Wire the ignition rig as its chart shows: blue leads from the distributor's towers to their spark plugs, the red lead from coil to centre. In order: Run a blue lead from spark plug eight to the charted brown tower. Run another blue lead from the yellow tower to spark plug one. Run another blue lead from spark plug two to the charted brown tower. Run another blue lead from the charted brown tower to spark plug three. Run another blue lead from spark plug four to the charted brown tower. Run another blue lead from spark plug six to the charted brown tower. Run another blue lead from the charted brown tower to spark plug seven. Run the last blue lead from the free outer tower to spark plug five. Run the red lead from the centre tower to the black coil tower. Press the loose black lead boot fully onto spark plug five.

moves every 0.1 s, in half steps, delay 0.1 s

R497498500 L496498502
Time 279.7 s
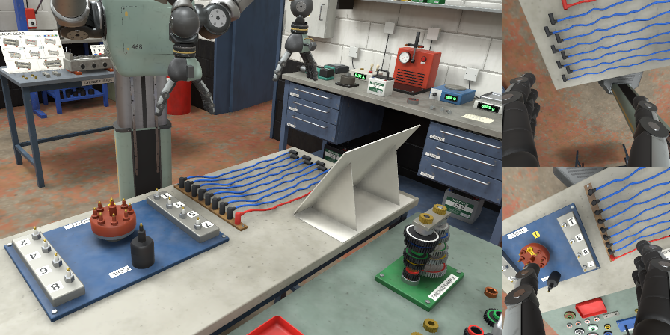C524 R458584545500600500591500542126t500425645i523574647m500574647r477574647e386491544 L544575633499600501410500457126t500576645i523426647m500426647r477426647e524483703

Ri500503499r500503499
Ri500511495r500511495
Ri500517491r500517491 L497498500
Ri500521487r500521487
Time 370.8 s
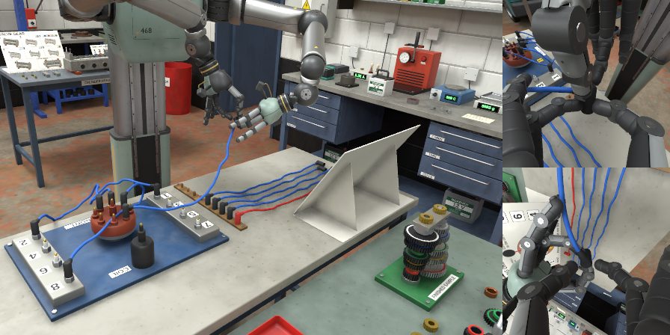C524 R493597576550587497423545545020t500480644i523600631m500518646r477602629e424503520 L496605577412548503504500600009t500516630i523422645m500489631r477414642e556531644

Rt500504500m500496500
R497500500m500499500
Rt500503501m500501500
Rt500502499i500502498m500495498
Rt500510496i500499500m500480492r500498502
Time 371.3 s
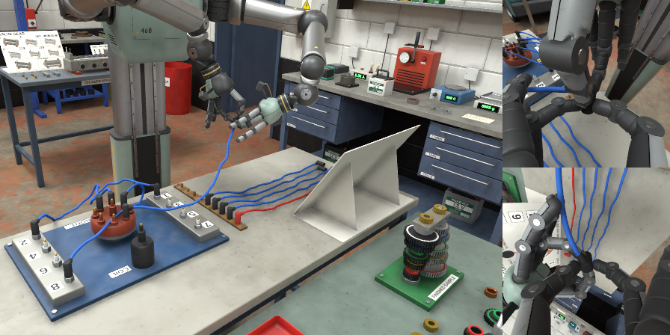C524 R494598576550587497423545545014t500484645i523600631m500516646r477602629e424504520 L496605577412548503504500600009t500516630i523422645m500489631r477414642e556531644

Rt500519491i500497503m500468483r500495504
Rt500522488i500495504m500465479r500492506
Rt500523488i500495504m500466480r500493505
Ri500494504r500494505
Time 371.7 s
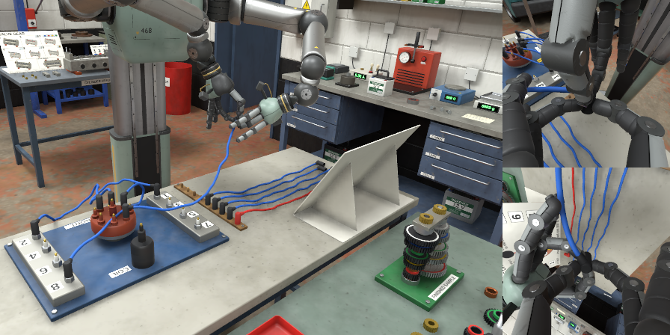C524 R494598576550587497423545545010t500486644i523595636m500513646r477595635e424504520 L496605576412548503504500600009t500516630i523422645m500489631r477414642e556531644

R494496501t500522489i500494504r500493504
Rr500493504
Ri500495503r500493504
Ri500495503r500493504
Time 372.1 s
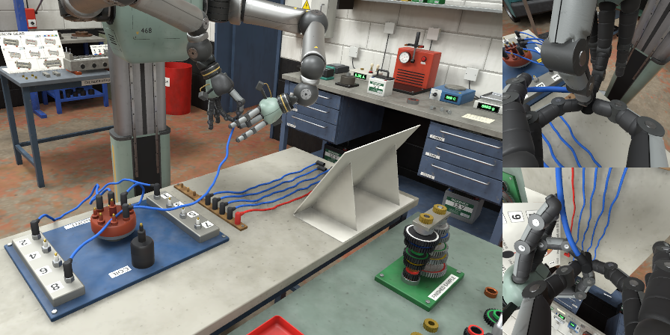C524 R494598576550587498423545545010t500486644i523589640m500513646r477587640e424504520 L496605577412548503504500600009t500516630i523422645m500489631r477414642e556531644

Ri500495503r500493504
Ri500496502r500493504 Lt500493497m500515490
L499498502t500497499m500506497
Lt500501500m500499500
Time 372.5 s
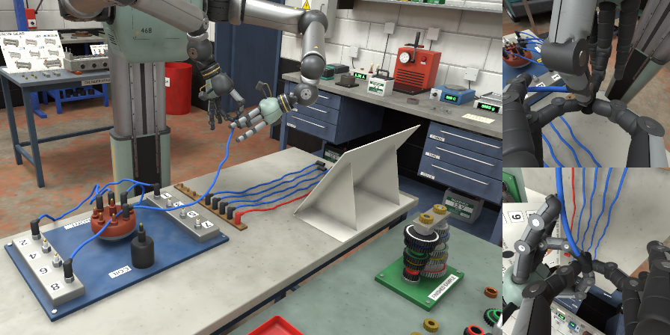C524 R494598576550587498423545545010t500486644i523584643m500513646r477580644e424504520 L496605577412548503504500600009t500516630i523422645m500489631r477414642e556531644

Ri500497501r500498501
L497498500t500501500
Ri500497501r500499500 L497498500t500502500m500499500
R496496499500502500500i500497501 L500496500t500503500m500497500
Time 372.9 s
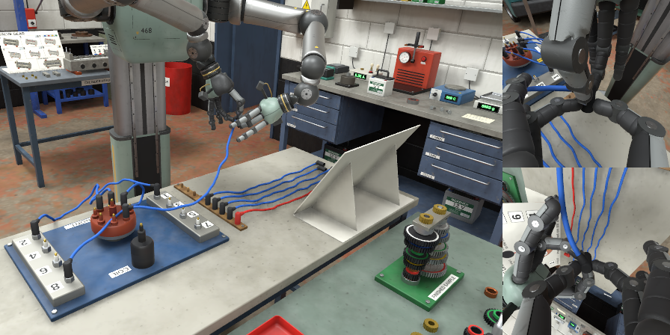C524 R494598576550587497423545545010t500486644i523580644m500513646r477578645e424504520 L496605577412548503504500600012t500517630i523422645m500488631r477414642e556531644

R485486497506512499500e491488496 L517486500t500507500i500493497m500492500r500495497
R473476493513526502500 L539476500500500497500t500509500i500484492m500490500r500491494
R463476486525546506500 L562478512491504484500t500506500i500484490
R456480479534564507500 L578488528482510466500t500502499i500487491r500494496
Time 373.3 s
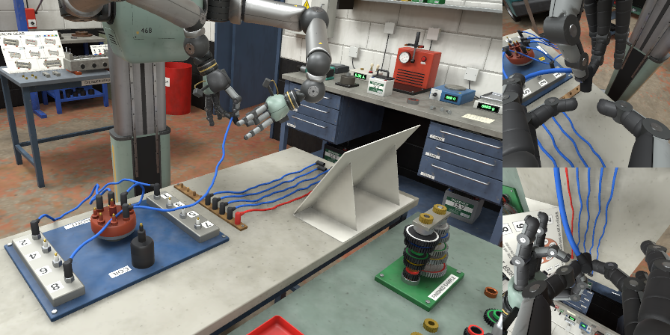C524 R489594574548588497433538564010t500486644i523578645m500513646r477578645e421501518 L505601577415552503505502600028t500525630i523408638m500479631r477407637e557526645

R456482479539572507500 L569506541478518448500i500491492r500495496
R459484481537574506500e467498482 L550522547475524434500i500490492
R462486481536576508500e474496489 L540528547477530428500r500496497
R465486483535576510500e475498487 L538530546482532429500r500496497
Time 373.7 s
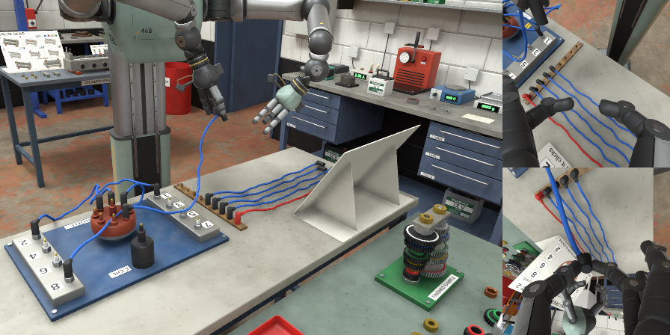C524 R481591570542591498479512597010t500486644i523578645m500513646r477578645e413501514 L520606587447585502526513596030t500525628i523401632m500477631r477404635e557517656

R468488480533578508500 L540532545483532430500r500496497
R468492480531578507500 L540534545487532435500r500496496
R470496479530578509500 L535530541494526449500r500496496
R470498477529578511500 L529522532498516464500
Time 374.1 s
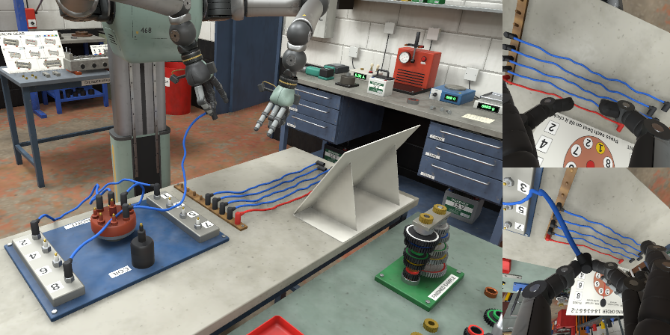C524 R475590566536593498530491595010t500486644i523578645m500513646r477578645e409501512 L529613596487599501550506586030t500525629i523398630m500477631r477401632e557515661

R472500478528578509500e475504487 L516512519499508480500
R470504477525580510500e478504490 L503504507
R471508472524582512500e481486496 L496500502
R473510472522580510500e477484494
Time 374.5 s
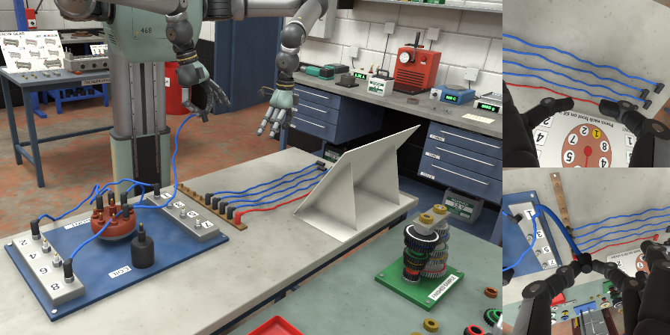C524 R469590560528596498579478557010t500486644i523578645m500513646r477578645e403503509 L533616599500600500555500583030t500525629i523398630m500477631r477398629e557516662

R475514470521582512500e481502492
R475522466518580513500e484516491
R473532454513574516500e484520489
R468544444511564520500e487508494
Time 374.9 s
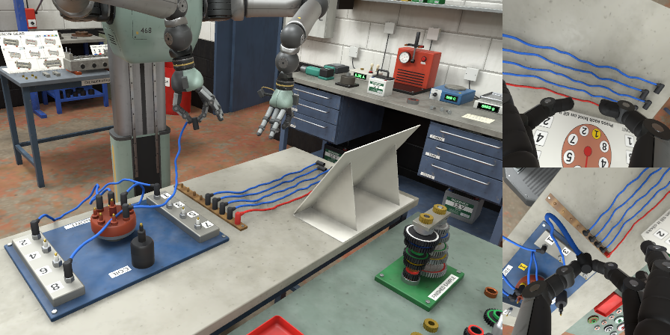C524 R463596551516599498598484491010t500486644i523578645m500513646r477578645e399503507 L532616599500600500555500583030t500525629i523398630m500477631r477398629e557516662

R460558428507538522500e482504495
R453568414503512524500
R451574412501502516500
R454578416
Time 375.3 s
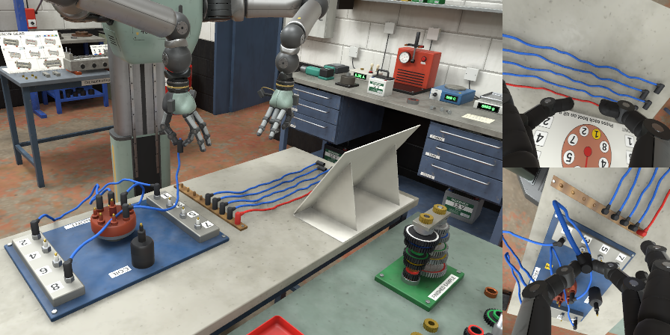C524 R453611534500600500596500474010t500486644i523578645m500513646r477578645e393508505 L533616599499600500555500583030t500525629i523398630m500477631r477398629e557516662

R465580442
R479578471
R491568491
R497556500
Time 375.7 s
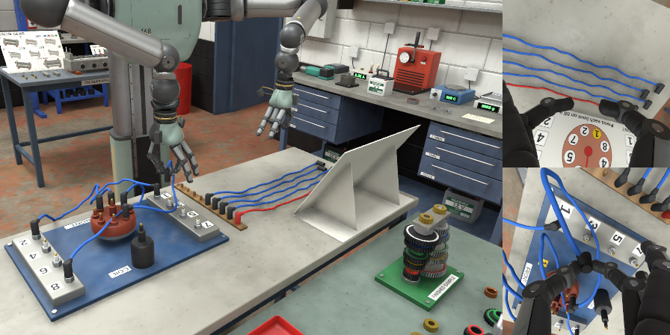C524 R448626525500600501596501474010t500486644i523578645m500513646r477578645e389516503 L532615599500600500555500583030t500525629i523398630m500477631r477398629e557516662

R500532503
hold
hold
hold
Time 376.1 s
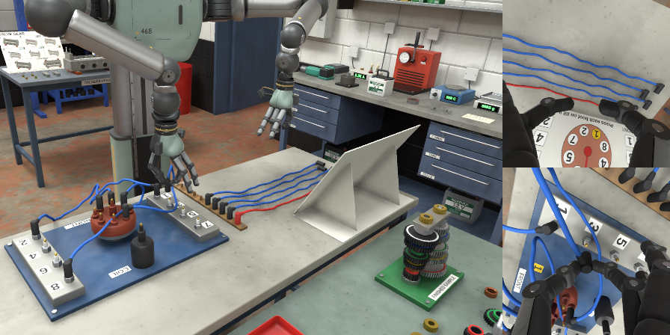C524 R448632525500600500596500474010t500486644i523578645m500513646r477578645e390521504 L532616599499600500555500583030t500525629i523398630m500477631r477398629e557516662

hold
hold
R499500502
R499504504498500499500
R500518510494500498500
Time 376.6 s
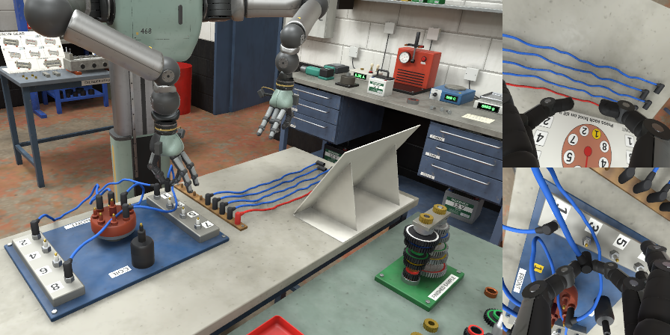C524 R449632525500600500596500474010t500486644i523578645m500513646r477578645e390522504 L532616599500600500555500583030t500525629i523398630m500477631r477398629e557516662

R502530514491500499500
R502534511493500500500
R498534506
R497532500
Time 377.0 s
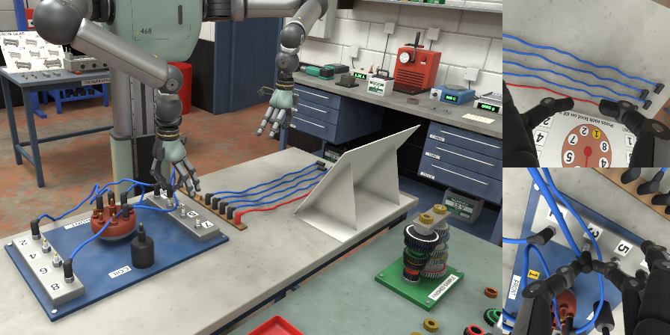C524 R449640527500600495596499474010t500486644i523578645m500513646r477578645e394527505 L532616599499600500555500583030t500525629i523398630m500477631r477398629e557516662

R497530500
R497530500
R496530502
R498526503
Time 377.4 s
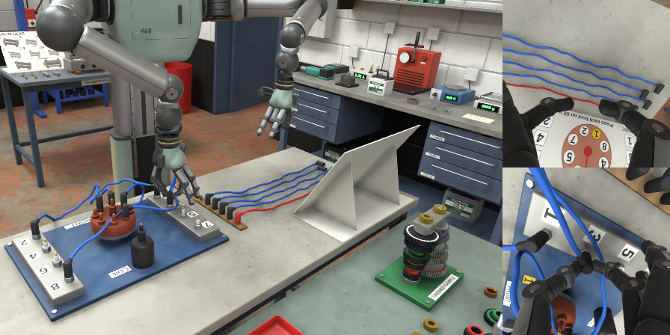C524 R449644527500600495596498474009t500486643i523578645m500513645r477578645e394530505 L532615599500600500555500583030t500525629i523398630m500477631r477398629e557516662

R499520502
hold
R497514500
R497500500
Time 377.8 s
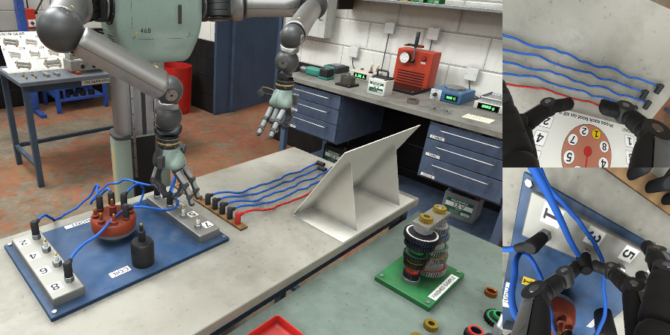C524 R449644527501600495596498474009t500486643i523578645m500513645r477578645e394530505 L532616599500600500555500583030t500525629i523398630m500477631r477398629e557516662

R497490500
R497490500
hold
R498492503
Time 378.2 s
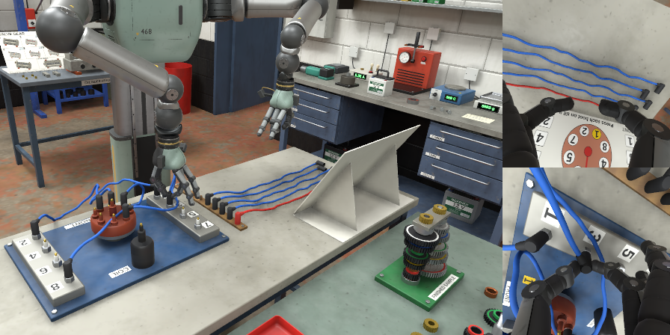C524 R449643527500600495596499474010t500485644i523578645m500513645r477578645e394530505 L533616599499600500555500583030t500525629i523398630m500477631r477398629e557516662

hold
Rt500515493m500476488 L503502507
R499496502t500503499m500494498 L520512521500502500500e499498519
R499498502t500499500m500500499 L539526539498504499500
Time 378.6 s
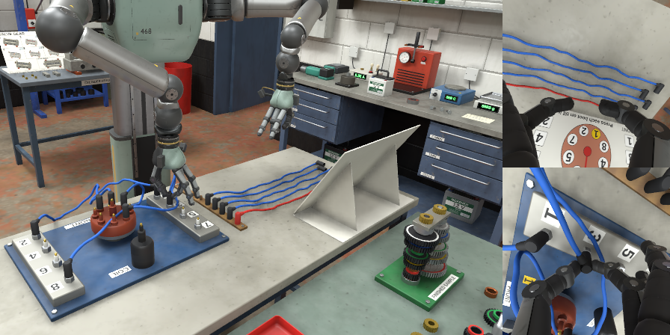C524 R449643527500600495596498474011t500485644i523578645m500513646r477578645e394530505 L534617601499600501556500583030t500525629i523398630m500477631r477398629e557516664

Rm500501500 L561540560498508499500
R498492503t500500499 L575550574500512500500
R497470500t500499500m500500499 L582554579500514500500
R497444500500490500500t500496500m500502500e498456496 L583556580500516497500
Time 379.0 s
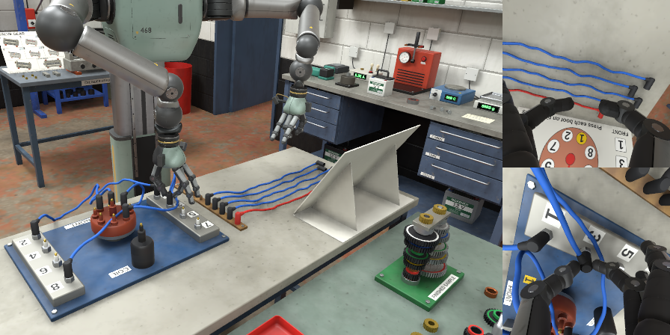C524 R450640527500600495596498474014t500483644i523578645m500515646r477578645e393528505 L550627615499600500562501578030t500525629i523398630m500477631r477398629e554521680

R499422502500462503500t500494500i500510495m500506500r500510495 L582556579500516497500
R503414507500438503500t500494501i500514492m500507501r500514492 L580554578500514497500
R517426517502426504500i500518490r500516490 L578556574500512497500
R531450529502422504500t500497501i500515490r500513491 L571562566498512499500
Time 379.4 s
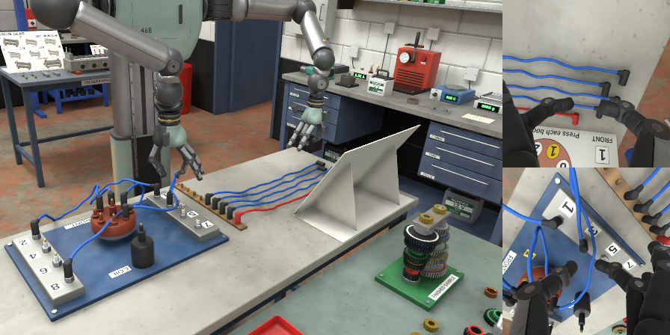C524 R452624529501600496599500515025t500478645i523591638m500521646r477590639e394515505 L568640632500600500570500571030t500525629i523398630m500477631r477398629e551524690

R542476537502422504500i500510492r500510493e553472518 L557568554500508500500
R546492539502422504500i500505495m500501500r500507495e564480523 L545568541501504498500
R546500539500422503500t500499500r500506496e563490525 L531556529e506520477
R543508540502422501500i500507494e560496525 L518538520e504518483
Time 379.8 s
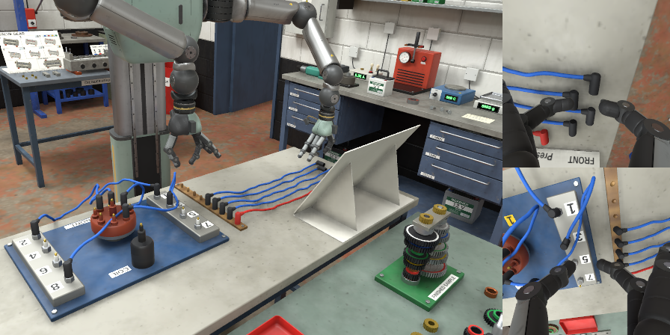C524 R461620536500600497578502563028t500476645i523597634m500522646r477600632e403511508 L579654642499600501573500568030t500525629i523398630m500477631r477398629e552527687

R539518539503422502500e560500530 L504518512
R538526536502420501500i500504496
R533542533503422500500r500502498
R528560527503424500500
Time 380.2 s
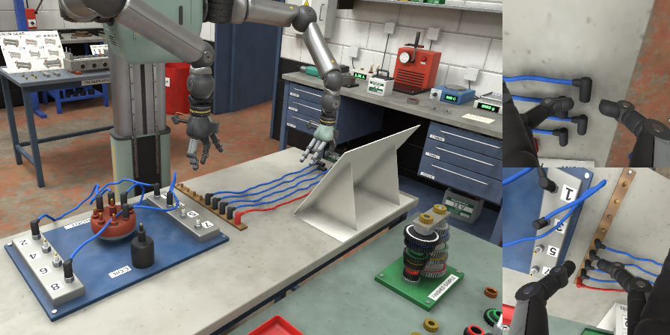C524 R471627545500600499521501598029t500476645i523602630m500522646r477601631e419512516 L580658644500600500573500568030t500525629i523398630m500477631r477398629e552530686

R520578517503432500500i500501499
R512582511501446498500
R507568507500470497500e518564513
R503546507 L497498500
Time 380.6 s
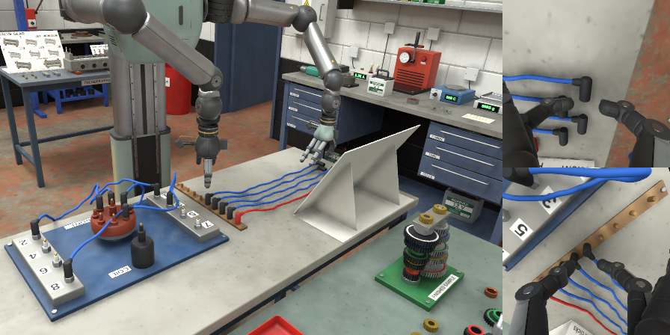C524 R475642548499600500483500599029t500476645i523603629m500522646r477601631e426520520 L581658643500600500573500568030t500525629i523398630m500477631r477398629e552530686

R498524503
hold
hold
hold
hold
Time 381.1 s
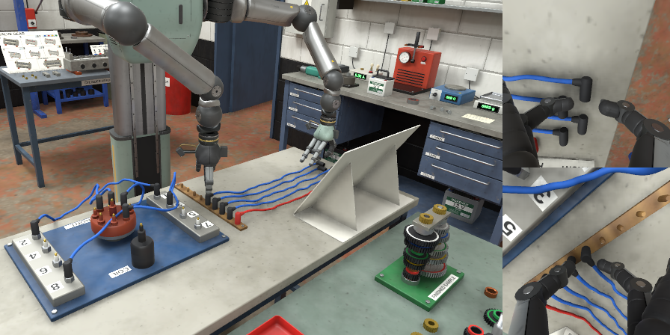C524 R476647548500600500482500598029t500476645i523603629m500522646r477601631e426526520 L581658644500600500573500568030t500525629i523398630m500477631r477398629e552529686

hold
L497496498
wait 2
R497514500t500501500r500502498e499524502 L494508501498504499500t500499500m500501499
R500528500t500505500m500496500e498540503 L493520500498508499500t500496500m500505499
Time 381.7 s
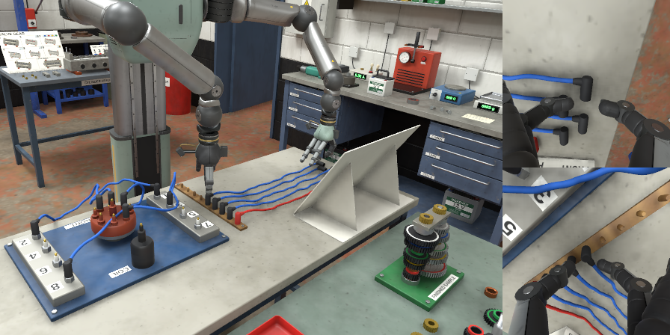C524 R476647548500600500482500598029t500476645i523603629m500522646r477601631e426528520 L580658643500600500573500568030t500525629i523398630m500477631r477398629e552530685

R497532500m500495500e501536506 L493524500500508500500t500495501m500505500
R497526500t500505500r500502498e503526507 L497522498500508500500t500496500m500505500
R499516502500500500500t500505500m500495500e501518506 L497514500t500497500m500505500
R499506502t500505500m500495500e504510505 L497506500498502499500t500497500m500505500
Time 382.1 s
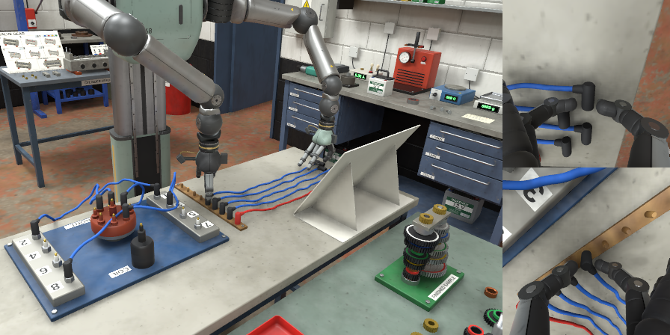C524 R476654548500600500482500598020t500481645i523603629m500518646r477600631e426534521 L580663643500600500577500563021t500521629i523398630m500482631r477398629e553531682

Rt500505500m500495500 Lt500497500m500505500
Rt500505500m500498500 Lt500496500m500505500
Rt500505498i500499501m500492497r500502498 Lt500496500m500505500
R497500500t500514494i500496504m500478490r500499500 Lt500496500m500505500
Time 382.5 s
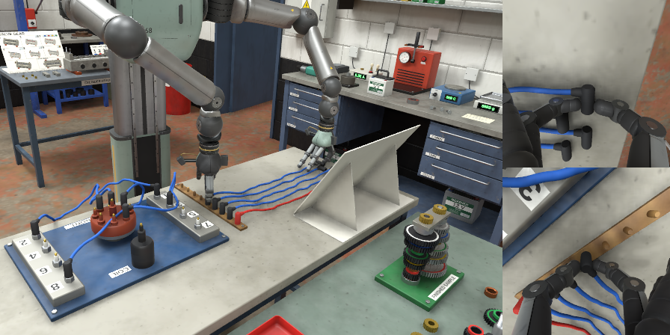C524 R476654548500600500482500598014t500484646i523603629m500516647r477600631e426534521 L580664643500600499578500563012t500518629i523398630m500488631r477398629e553532682

Rt500521488i500494505m500466480r500496503 Lt500499498m500503498
Rt500523487i500494505m500465478r500494505 Lt500495496i500502502m500509494r500503503
R497494500t500523488i500494505m500464479r500495504 L497494500t500492494i500505505m500514490r500506505
R496476499i500494505m500464479r500497502 L496472499t500491494i500508507m500515490r500506505
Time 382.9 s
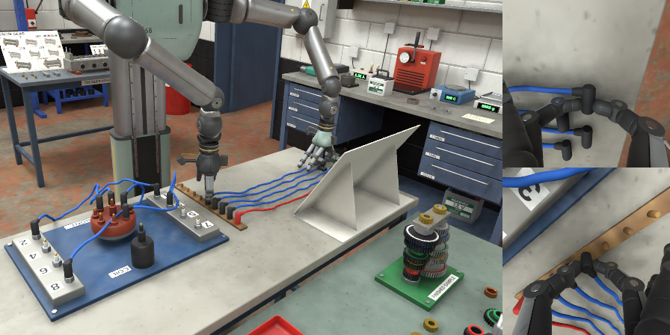C524 R476654548500600500482500598010t500487644i523597634m500514646r477593637e426534521 L580664643500600499578500563010t500517629i523399631m500489631r477399630e553532682

R491454496i500493505r500497502 L492444494t500490495i500507506m500516490r500506505
R482430487500496500500i500494505 L472416478i500506505m500517490r500506505
R472418478500492500500r500497502 L450404460i500506504r500507505
R461410468500486500500i500496502e459426469 L440396446t500490494r500507505
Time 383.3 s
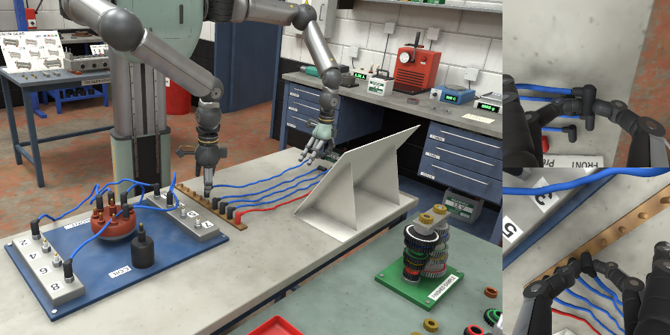C524 R474643547500600500480500598010t500487644i523591639m500514646r477590639e421524516 L576651639500600499578500563010t500516629i523407637m500489631r477406636e550526691

R450414460502482501500i500498501e450424470 L438398442503498502500i500503502r500507504e498490503
R444426451502478501500 L436404438506494509500i500504503r500506504
R434440441500474500500 L429410434507490517500
R424462435500470500500 L423422425510486521500i500502501r500505502
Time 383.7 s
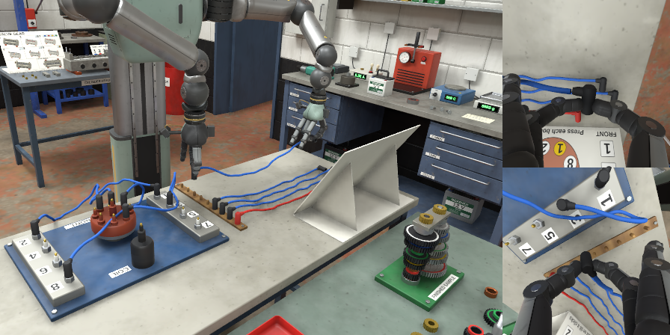C524 R463625537500600500465500594010t500487644i523584643m500514646r477588641e406509509 L562629626496600501576502565010t500516629i523412641m500489631r477414641e551524689

R417476430500468500500 L417440420511482522500i500499499r500502501
R415486426500466500500 L410460413513480526500
R415492426500464500500e397512479 L407478410515480528500r500503501e524462378
R413494425500462500500e388528483 L403490408514480529500r500503501e515460374
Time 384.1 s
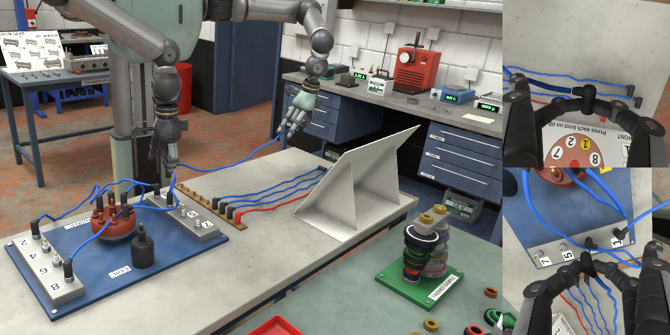C524 R445621522500600500443500582010t500487644i523584643m500514646r477588641e384506504 L544618609479597508565508575010t500516629i523416643m500489631r477416643e557522669

R411494425500462500500e391530492 L407490406514478529500e508484381
R412494427500462500500e400518501 L405496412514478532500r500503501e498514394
R412494427499462502500e405520507 L407498410514476532500e492528397
R416492429497464500500 L410498413514476532500e487534403
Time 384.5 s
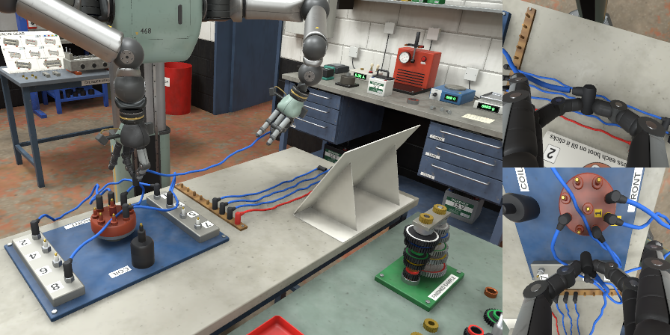C524 R426620505500600501422500563010t500487644i523584643m500514646r477588641e359511504 L523617588457589513549511586010t500516629i523416643m500489631r477421644e557522644

R416494429500464500500 L410498413514476532500e480536410
R417494427500466500500 L408498411513476531500e476538415
R417494427500470500500e441510518 L410498413511478530500
R417494427497472500500e443518519 L409500414512478528500
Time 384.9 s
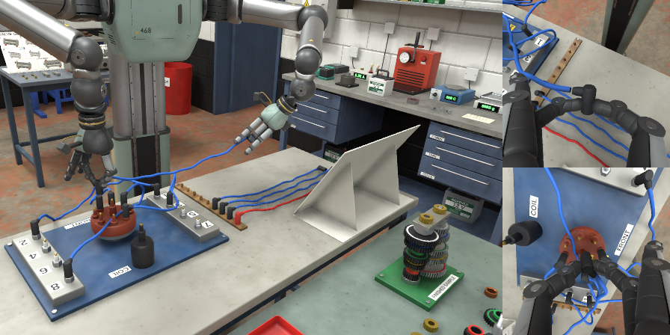C524 R407619488500600501409500540010t500487644i523584643m500514646r477588641e343512508 L503616569435575513531509595010t500516629i523416643m500489631r477422645e552530626

R416498432499474502500 L407500413512478528500
R426506438500478500500 L409498414511480527500
R439518448500482500500 L411498414510480524500
R459536464499488502500 L413498415508482520500
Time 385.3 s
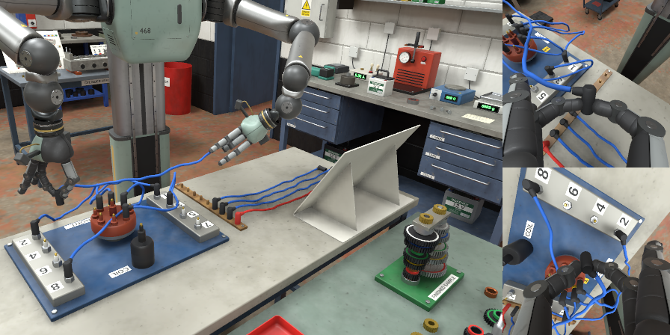C524 R392619475500600501403500525010t500487644i523584643m500514646r477588641e336514511 L484616551421561510516505599010t500516629i523416643m500489631r477422645e545539615

R480548483e510530492 L419498424506486516500
R492550497 L436498441504490512500
R499542502498500499500 L459498461503494507500
R502522504 L477498484500496503500
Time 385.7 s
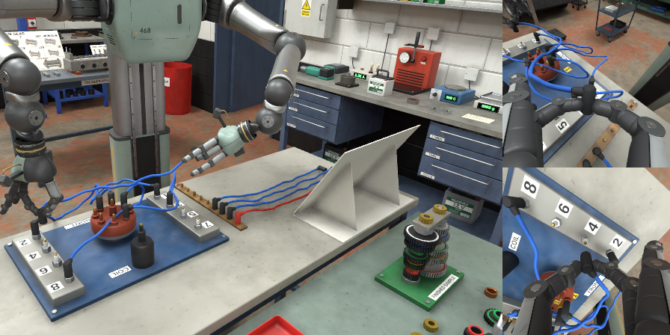C524 R385630469499600501402499520010t500487644i523584643m500514646r477588641e337520510 L465616533413550504505500600010t500516629i523416643m500489631r477422645e532547601

hold
R501496506 L502498504
hold
hold
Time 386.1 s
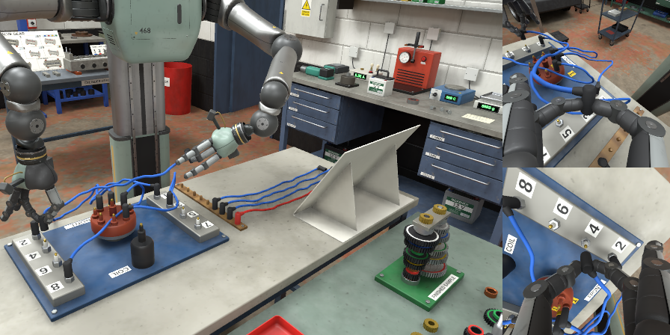C524 R385632470500600500402500520010t500487644i523584643m500514646r477588641e337520510 L464616531413549503504500600010t500516629i523416643m500489631r477422645e531548601

Rt500522489m500464478r500499500
hold
R502496504 L501498506t500490495m500517488
R504496505r500496502 L504498508
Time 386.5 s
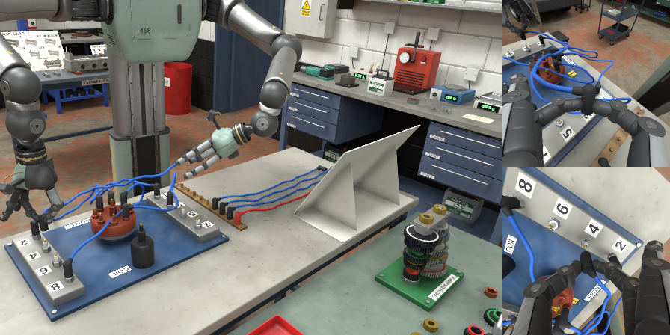C524 R385633469500600500402500520010t500487644i523584643m500514646r477586641e337520510 L463616531413549503504500600010t500516629i523416643m500489631r477422645e531548601

Rr500495503
hold
R500498503
hold
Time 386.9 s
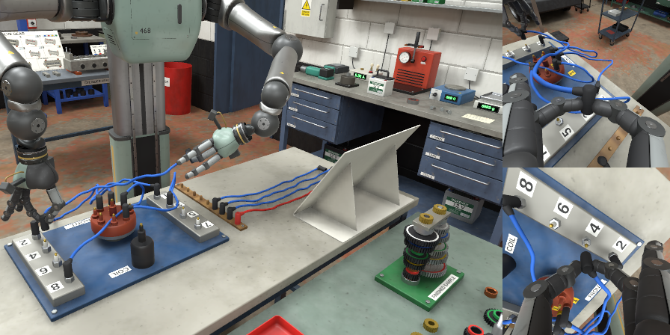C524 R386632470500600500402500520010t500487644i523584643m500514646r477582644e337520510 L464616531413549503504500600009t500516629i523416643m500489631r477422645e532548601

hold
hold
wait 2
R500514497504500505500
R500530493509500509500
